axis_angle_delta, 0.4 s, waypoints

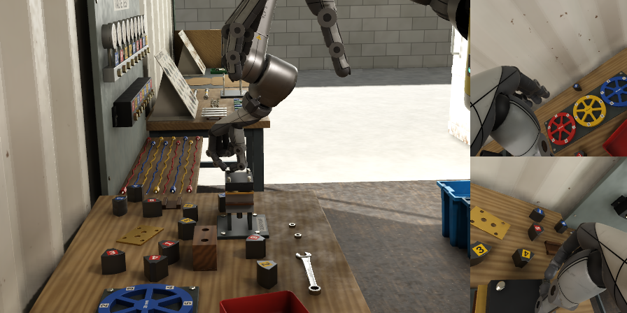R 571 -254 975, 0 -1 -100, 85 -53 0, 0, tips 18 38 122, 19 61 123, 7 47 75, -11 45 66. L 499 343 1266, 0 0 -100, -100 0 0, 104, tips 9 10 133, 25 -112 135, 6 -113 135, -11 -113 131. Base. Camera 570 1071 1349, -1 -97 -25, -100 2 -2

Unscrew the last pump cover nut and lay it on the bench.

right position: 0.0 -0.1 -0.1; rotation: 0.01 0.00 1.00 44.7; gripper: 0.0; thumb: 0.1 0.7 -0.2; index: 0.0 -0.3 0.0; middle: 0.0 0.0 0.1; ring: 0.0 0.0 0.0
left position: 0.1 -0.1 0.0; rotation: 0.99 0.13 0.06 0.1
base: 0.0 0.0 0.0
